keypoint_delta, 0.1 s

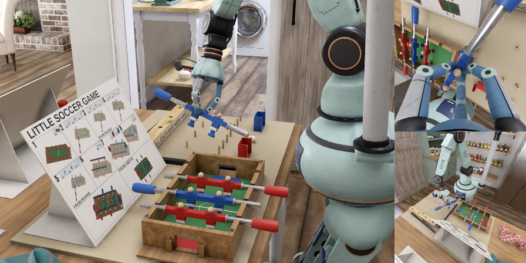R 3 476 1284, -20 90 -40, 44 45 78, 7, tips 0 -19 146, 7 5 143, -4 5 145. Base. Camera 661, -1 39 92, 100 2 0

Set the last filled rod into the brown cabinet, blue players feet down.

R492513449533510506536508517t500522488i482489486m519483483
